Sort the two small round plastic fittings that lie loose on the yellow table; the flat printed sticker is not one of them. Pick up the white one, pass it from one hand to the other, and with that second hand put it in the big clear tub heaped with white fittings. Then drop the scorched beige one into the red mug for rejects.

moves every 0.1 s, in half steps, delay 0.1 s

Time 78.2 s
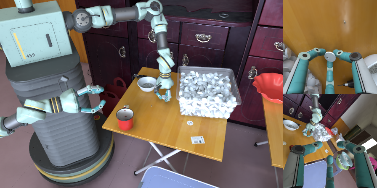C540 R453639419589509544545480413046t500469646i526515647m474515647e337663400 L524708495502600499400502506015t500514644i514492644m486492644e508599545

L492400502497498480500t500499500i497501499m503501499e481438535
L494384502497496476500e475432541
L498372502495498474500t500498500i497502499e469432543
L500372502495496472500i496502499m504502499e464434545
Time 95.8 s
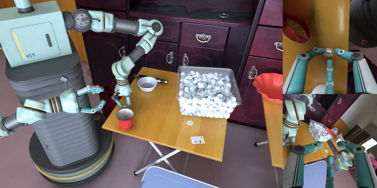C540 R453639419589509544545480413046t500469646i526515647m474515647e337663400 L469710481500600499400500497030t500522647i520488646m480488646e509624532

Lt500495500i496502500m504502500
Lt500495500i496502500m504503500
Lt500495500i496502500m504503500
Lt500495500i499501500m502501500
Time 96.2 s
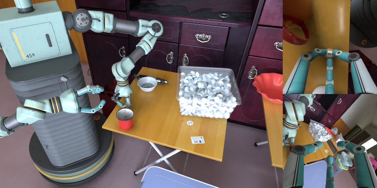C540 R453639419589509544545480413046t500469646i526515647m474515647e337663400 L469711481500600499400500498018t500515647i516491647m485491647e509624532

Lt500498498i497502498m503502498
L500494502t500495497i493505496m507505496
L500482502502498500500t500492495i488507493m511507493
L502466500502496500500i488507494
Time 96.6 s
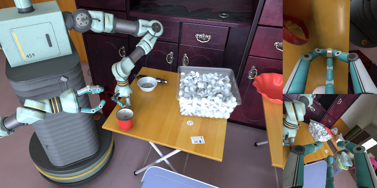C540 R453639419589509544545480413046t500469646i526515647m474515647e337663400 L469711481500600499400500498018t500515647i516491647m485491647e509623532

L516454495502494500500t500493497i490506495m510506495
L534446487500492500500t500494497i492505496m508505496
L541436469498486498500
L536422453498478498500
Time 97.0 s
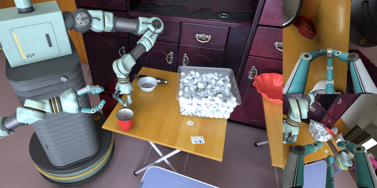C540 R453639419589509544545480413046t500469646i526515647m474515647e337663400 L473703480500600500400500494018t500515646i516491647m485491647e510617533

L518410439496470498500
L500408430496464498500
L487432416496464498500
L481462403496466498500
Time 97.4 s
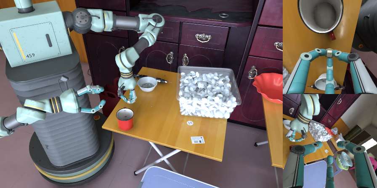C540 R453639419589509544545480413046t500469646i526515647m474515647e337663400 L476689470501600498403501477018t500515646i516491647m485491647e512617527

L481492401498472498500t500493497i490506495m510506495
L481506409498480498500t500494497i492505496m508505496
L482514429498488498500
L486514447498494500500
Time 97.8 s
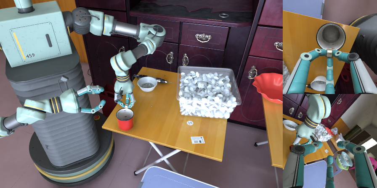C540 R453639419589509544545480413046t500469646i526515647m474515647e337663400 L473688453503600497408501462018t500515646i516491647m485491647e511627511

L491510470498496500500
hold
hold
hold
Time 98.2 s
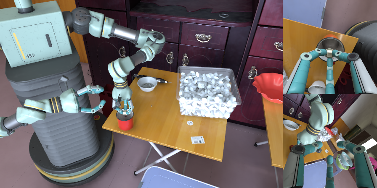C540 R453639419589509544545480413046t500469646i526515647m474515647e337663400 L472690448503600497409501459018t500515646i516491647m485491647e510629507

L498498500500502500500
Lt500500499i497502498m503502498
Lt500510500i506497499m493496499
L498494502t500517501i512493500m487492500
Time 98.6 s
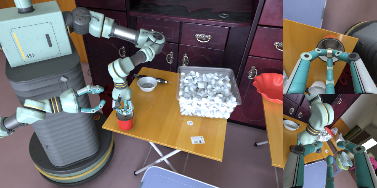C540 R453639419589509544545480413046t500469646i526515647m474515647e337663400 L472690448503600497408501460020t500517646i517491646m485491646e510629507

L500476502t500516501i512492501m487492501
L502454502
L506430502
L510414504
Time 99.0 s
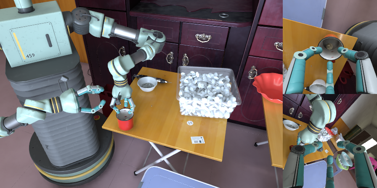C540 R453639419589509544545480413046t500469646i526515647m474515647e337663400 L472684448503600496408501460049t500533647i528484647m472484647e511626507

L518408507
L524412507
L526426509
L524440507
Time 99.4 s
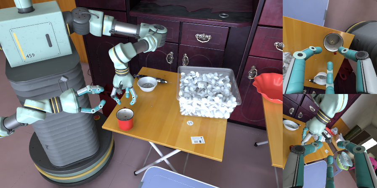C540 R453639419589509544545480413046t500469646i526515647m474515647e337663400 L476669449503600496408501460050t500533647i528483647m472484647e513618509

L514462504
L506480502
hold
hold
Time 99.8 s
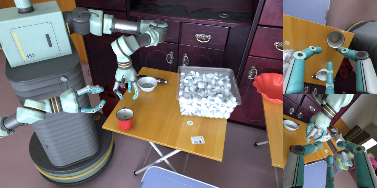C540 R453639419589509544545480413046t500469646i526515647m474515647e337663400 L478665449502600497408501460050t500533647i528483647m472484647e514615510

hold
hold
hold
hold
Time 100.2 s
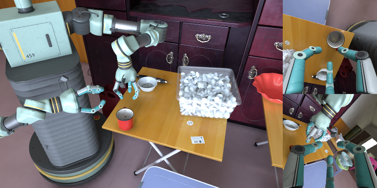C540 R453639419589509544545480413046t500469646i526515647m474515647e337663400 L478665449503600497408501460050t500533647i528483647m472484647e514615510

hold
hold
hold
hold
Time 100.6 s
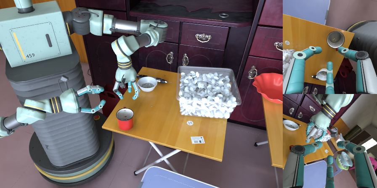C540 R453639419589509544545480413046t500469646i526515647m474515647e337663400 L478665449503600497408501460050t500533647i528483647m472484647e514615510

done
